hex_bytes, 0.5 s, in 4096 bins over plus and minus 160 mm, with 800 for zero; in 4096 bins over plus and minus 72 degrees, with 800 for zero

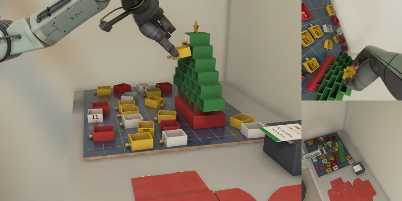R 57 138 881, 67 74 5, -7 0 100, 24, tips 20 26 148, 20 83 150, 8 54 75, -13 52 67. Base. Camera 363, 0 31 95, 100 1 0

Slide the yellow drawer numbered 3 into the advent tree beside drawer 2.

78A82186C7DD8907C8ECA800800800800800800800800800800800800800800800
